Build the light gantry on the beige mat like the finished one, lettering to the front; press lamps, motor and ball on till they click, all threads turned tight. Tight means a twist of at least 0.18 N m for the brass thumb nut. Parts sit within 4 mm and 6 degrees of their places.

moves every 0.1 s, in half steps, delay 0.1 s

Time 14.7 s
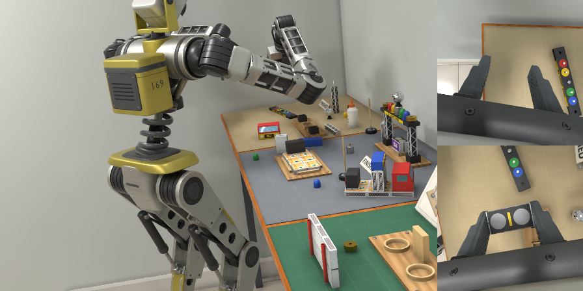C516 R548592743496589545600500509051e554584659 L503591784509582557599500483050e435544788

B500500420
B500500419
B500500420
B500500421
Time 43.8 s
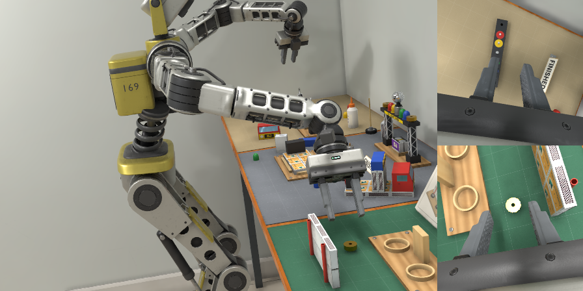C516 R545618503502577437400500497047e475553542 L554582771485584552596500528029e499530778

L499500502
hold
hold
L498512503500500500525e498494499
L495530506e497494500
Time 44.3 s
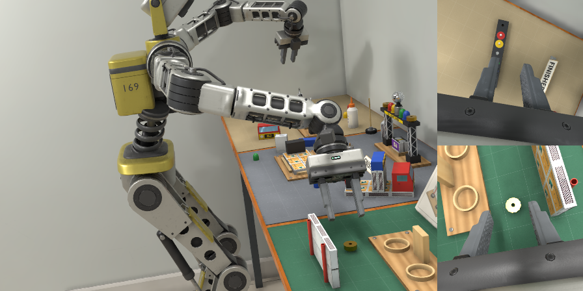C516 R545618503502577437400500497047e475553542 L553581772484584552596500529029e499530778

L489554512503500500500e498508506
L484576515
L481594518502500501500
L480598520502500501500
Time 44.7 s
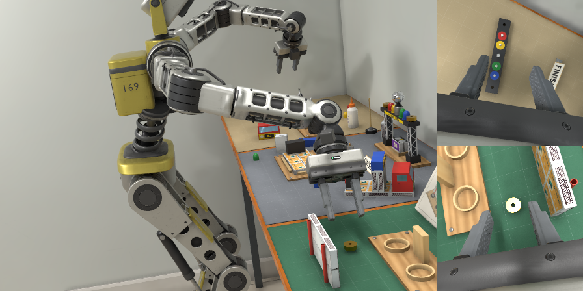C516 R545618503502578437400500497047e475553542 L551592774484583553596500529054e498532780

L483594520
L485586516503500500500
L490564510
L495540504
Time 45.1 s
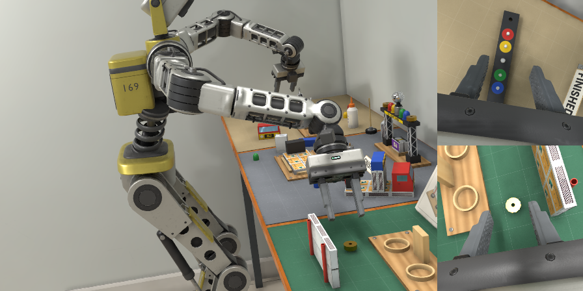C516 R545618503502577437400500497047e475553543 L547613778483582555596500530054e499541782

L500518500
hold
hold
hold
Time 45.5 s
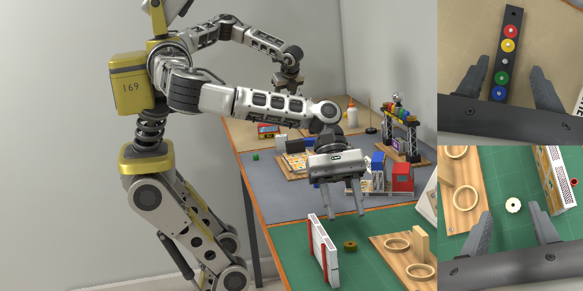C516 R545618503502577437400500497047e475553543 L547618779483582555596500530054e499543782

L495512504496500499500
L491528508493500500500
L489542514491500498500
L490548517492498497500
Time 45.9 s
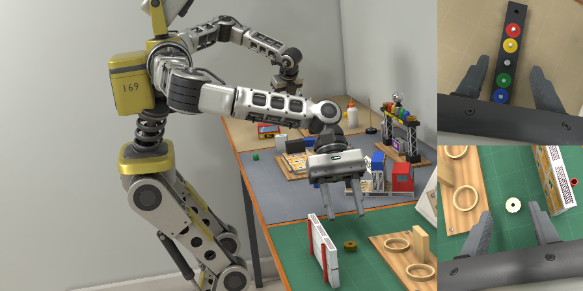C516 R545618503502577437400500497047e475553543 L546621779484583553596500529054e498544783

L494544515
L497532510498500499500
L498516506
hold
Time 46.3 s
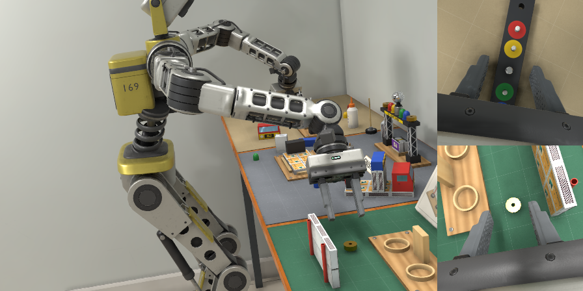C516 R545618503502578437400500497047e475553543 L544631783484586549595500530054e497548784

L500500500
hold
L500500500500500500474
L500500500
hold
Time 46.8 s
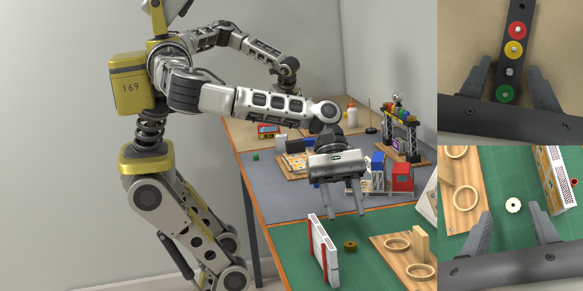C516 R545618503502577437400500497047e475553543 L544631783485586549595500530034e496549784

hold
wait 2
L500486500500500500497
L500470497
L494446485500502500500
